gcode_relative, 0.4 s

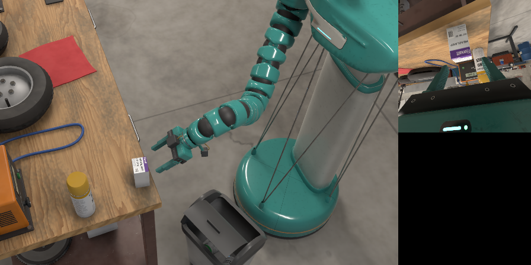R 752 159 1017, 76 -12 -64, 15 99 0, 78. Camera 1001 1007 2428, -24 -52 -82, -93 36 4

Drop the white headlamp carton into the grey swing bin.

G91 G1 X43.1 Y-16.0 Z-41.7
